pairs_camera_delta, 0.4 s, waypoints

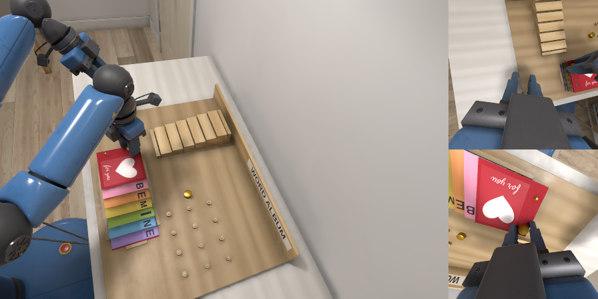R -254 -8 717, -14 55 82, -77 -58 26, 28. L -320 -193 744, 45 50 74, 0 83 -56, 24. Base. Camera 692, 14 -55 -82

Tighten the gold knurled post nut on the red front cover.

R: position x=+0 y=+0 z=+0 rotation rx=+0.3 ry=-1.3 rz=-1.9 grip=-28 | L: position x=+0 y=+0 z=+0 rotation rx=+0.1 ry=-0.1 rz=+0.0 | base forward=+0 left=+0 turn_left=+0.0
